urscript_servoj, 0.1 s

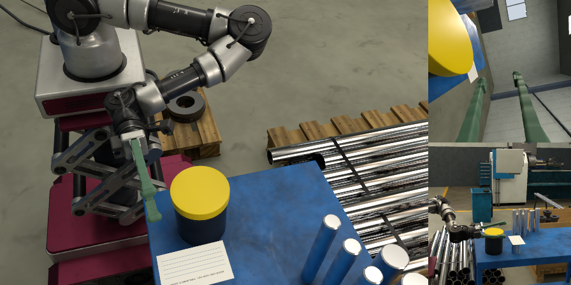R joints 16 95 -60 147 30 -82 -11, 123 -508 181, 9 -100 1, 0 1 100, 64. Torso joints 182. Camera 141 -887 727, 17 66 -73, 97 -24 0
servoj([0.2786, 1.6499, -1.0517, 2.5650, 0.5214, -1.4374, -0.1913])
rq_move(85)
set_torso([0.182])

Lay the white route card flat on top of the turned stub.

halt
